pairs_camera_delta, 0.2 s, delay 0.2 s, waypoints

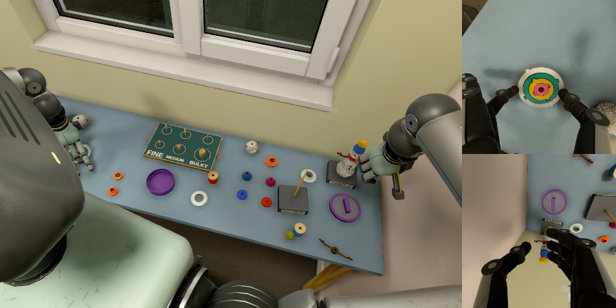R 389 45 747, 23 33 92, -97 10 21, 25, tips 0 -22 145, 23 20 147, 0 20 147, -23 20 147. L -543 -9 1014, -5 57 82, -51 -72 47, 66, tips 0 42 145, 23 -100 132, 0 -41 146, -23 -102 129. Camera 874, 5 -57 -82

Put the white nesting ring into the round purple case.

R: position x=+0 y=+0 z=+0 grip=+1 thumb thumb_x=+0 thumb_y=-1 thumb_z=+0 index index_x=+0 index_y=+0 index_z=+0 middle middle_x=+0 middle_y=+0 middle_z=+0 ring ring_x=+0 ring_y=+0 ring_z=+0 | L: position x=+0 y=+1 z=+0 rotation rx=-0.3 ry=+0.4 rz=+0.0 grip=-16 thumb thumb_x=+0 thumb_y=-6 thumb_z=+0 index index_x=+0 index_y=-3 index_z=-3 middle middle_x=+0 middle_y=+0 middle_z=+0 ring ring_x=+0 ring_y=-1 ring_z=+0
